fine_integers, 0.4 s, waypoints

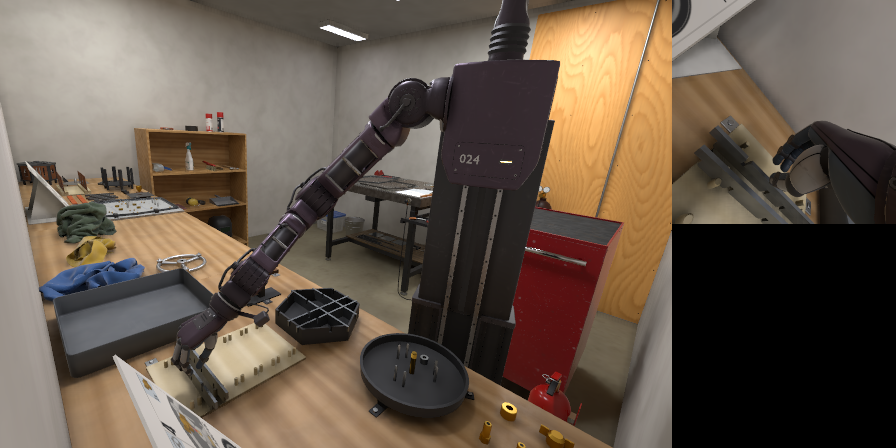R 424 -455 61, 4 -20 -98, 93 -34 11, 8, tips 12 29 105, 20 50 105, 6 50 105, -8 33 55, -18 33 50. Base. Camera 796 7 521, -87 -40 -27, -43 90 6
42422,-45493,6085,24280,16819,-1196,777,1239,2929,10479,1998,4961,10516,566,4970,10506,-802,3347,5515,-1811,3255,5035,0,0,0

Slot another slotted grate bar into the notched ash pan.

42207,-45440,3395,24231,16767,-1155,753,1245,2930,10483,1995,4939,10508,563,4887,10503,-807,3360,5461,-1782,3285,4964,6,9,1
